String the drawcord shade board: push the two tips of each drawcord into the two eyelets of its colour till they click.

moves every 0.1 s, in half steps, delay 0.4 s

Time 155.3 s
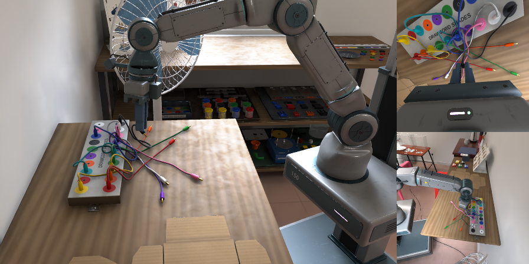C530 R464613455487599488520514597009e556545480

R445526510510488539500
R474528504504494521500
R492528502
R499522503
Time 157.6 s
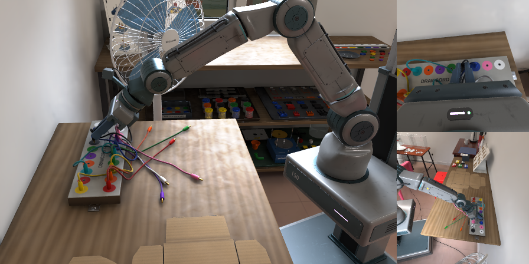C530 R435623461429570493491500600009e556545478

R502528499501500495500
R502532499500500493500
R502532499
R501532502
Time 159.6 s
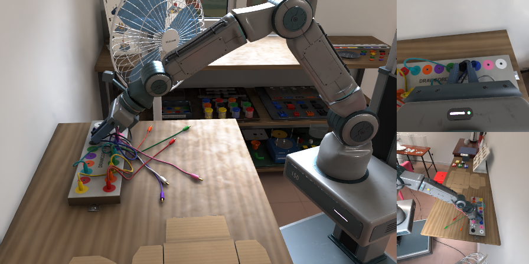C530 R435625461429570493490501600019e555546478

R490472499
hold
R497494499500500500486
R498502501
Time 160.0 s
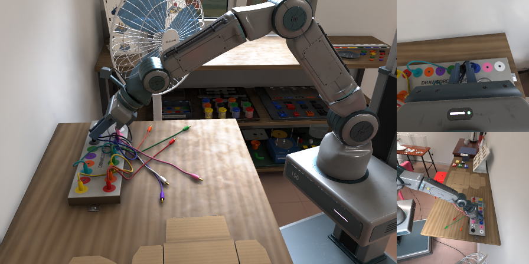C530 R434622461430571493490500600014e555546478

hold
R500508500
R500516500
R501530502501500497500
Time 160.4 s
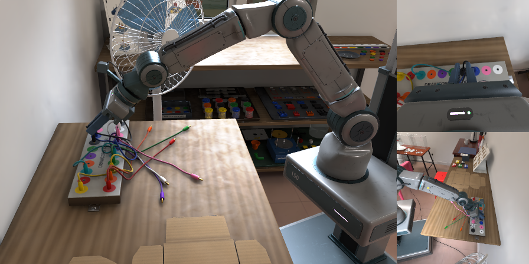C530 R433619460430571493490500600003e555546479

R501542502500500493500
R501546502501500490500
R501546502
R501544502
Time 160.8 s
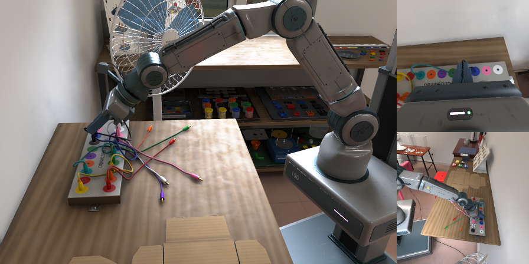C530 R433620461429570493490500600003e555546479

R501542502
R499528503501500495500
R499514503
R499510503501502497500
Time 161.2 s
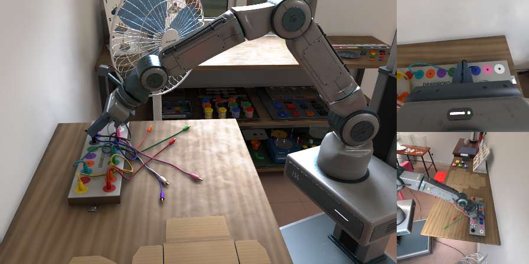C530 R433621460429570493490500599003e554547479

R499512503501502497500
hold
hold
hold
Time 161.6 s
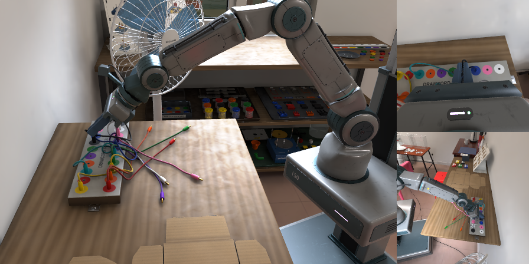C530 R433621461429570493490500599003e555546479

R500514500501500497516
hold
hold
hold
R502496499
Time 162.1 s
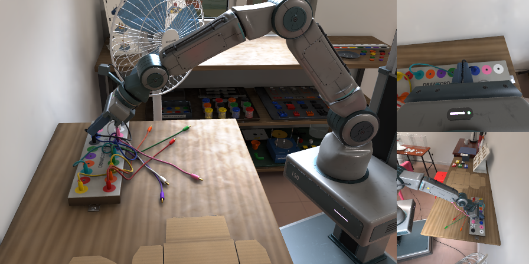C530 R433621461429570493491500600003e555546479

R506492499
R514482501
R522474501499500498500
R537468496495504489500
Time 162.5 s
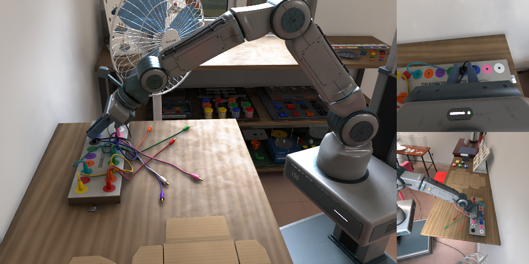C530 R433622461430571493491500600019e554547478

R563468485489514471500e531478509
R589470469484524451500
R614476456476534430500
R629488442468540414500
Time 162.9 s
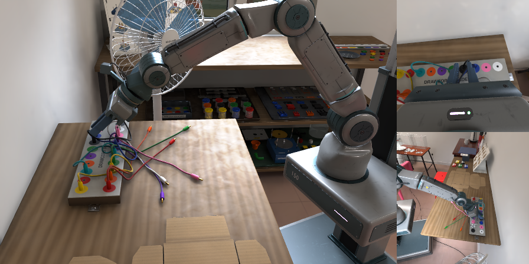C530 R436619461430571493491500600019e557544479

R636496436463544405500
R637504433464546403500
R638512434464546403500
R631520439466542406535
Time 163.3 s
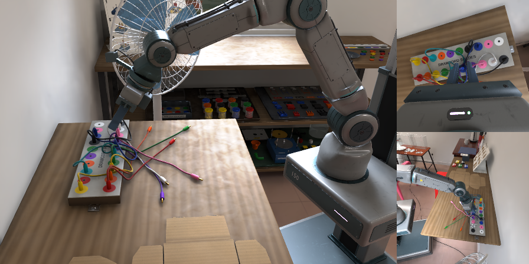C530 R453613455454589493508512599019e563541479

R620526443468538414500
R594532454474530431500
R562532471484522454500
R533532485491512473500
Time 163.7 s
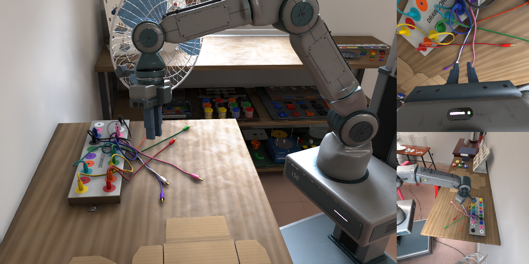C530 R481613441513596473550517585019e558544479

R513532494
R504528500
R501520502
R498512501
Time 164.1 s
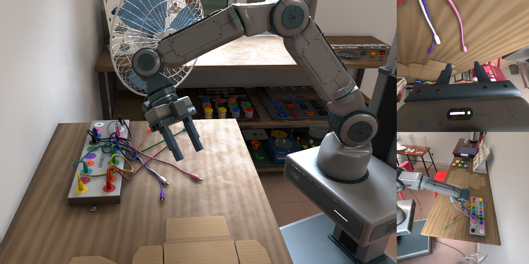C530 R500619432546574451572502570054e554547482

hold
hold
hold
R500504500500494500465
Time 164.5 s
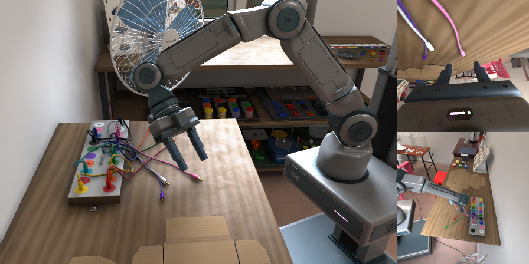C530 R502624431549571449573499568054e552549482

R501510502500486500500
R501518502498478501500
R503522501498476501500
R500526500500482500500
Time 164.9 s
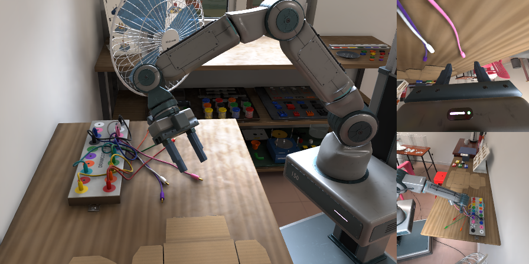C530 R502625431549571449573499568054e552549482

R500526500
R500520500500498500500
R501514502
R500508500
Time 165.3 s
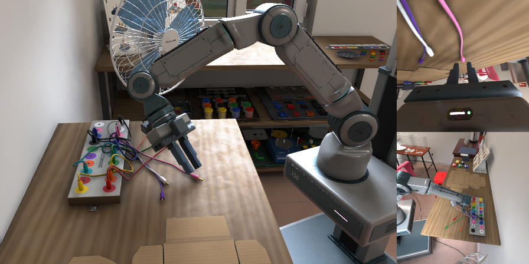C530 R502629431555571456562500578019e548552481

R500504500
hold
R500504500500500500481
hold
